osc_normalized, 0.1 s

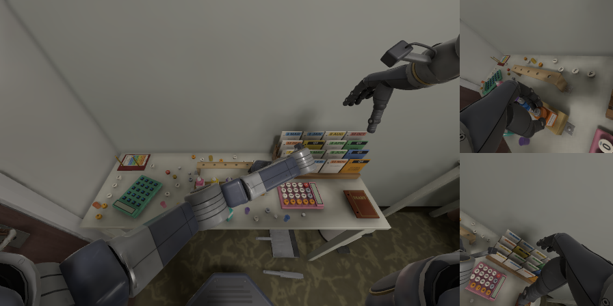R 484 -344 434, 0 0 -100, 100 0 0, 96, tips 15 -12 123, 21 106 124, 4 106 125, -13 107 122, -28 104 102. L 501 -128 99, 0 0 -100, -55 -83 0, 20, tips 15 -28 124, 24 -63 126, 7 -65 125, -10 -40 64, -21 -39 58. Base. Head 0 48. Camera 113 -4 694, 67 0 -74, 0 -100 0

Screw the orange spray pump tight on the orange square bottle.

[0.000, 0.000, 0.000, 0.000, 0.000, 0.000, -1.00, 0.000, 0.000, 0.000, 0.000, 0.000, 0.000, 0.000, 0.000, 0.000, 0.000, 0.000, 0.000, 0.000, 0.000, 0.000, 0.002, 0.002, -0.002, -0.006, 0.001, -0.266, 0.89, 0.000, 0.000, 0.000, 0.000, 0.000, 0.000, 0.000, 0.000, 0.000, 0.000, 0.000, 0.000, 0.000, 0.000, 0.000, 0.000, 0.000, 0.000, 0.000, 0.000]
